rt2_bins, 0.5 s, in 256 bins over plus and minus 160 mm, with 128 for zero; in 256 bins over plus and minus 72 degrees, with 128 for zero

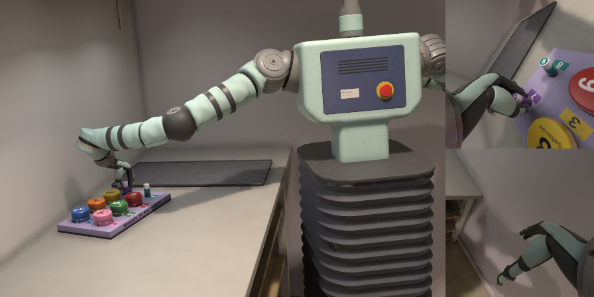R 378 -136 163, -1 0 -100, 100 0 -1, 81, tips 13 -10 103, 18 89 104, 3 90 105. L 110 696 37, -1 0 -100, -80 60 0, 11, tips 13 -27 105, 20 -50 106, 5 -50 105. Base. Camera -1449 457 544, 97 -4 -25, -7 -99 -8

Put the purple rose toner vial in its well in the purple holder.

0 128 128 128 128 128 128 0 128 128 128 128 128 128 128 128 128 128 128 132 128 128 128 192 127 138 130 129 119 129 128 122 129 128 128 128
